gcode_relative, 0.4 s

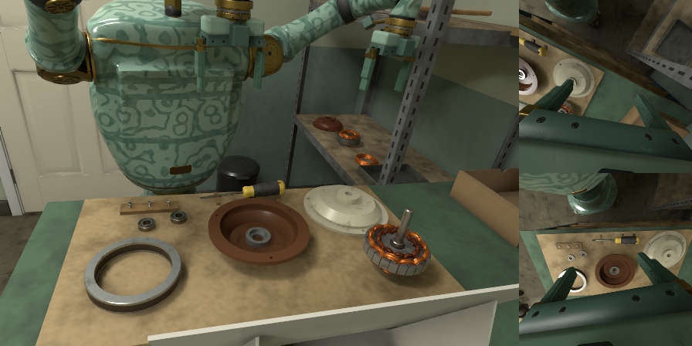R 343 60 284, 0 0 -100, 0 100 0, 110. L 358 455 271, 3 -6 -100, -4 100 -6, 110. Base. Camera 997 -196 471, -77 41 -48, 42 90 9

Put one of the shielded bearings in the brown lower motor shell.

T2 G91 G1 X9.6 Y5.0 Z-44.6 A-9.4 B-0.5 C3.2 S110.0
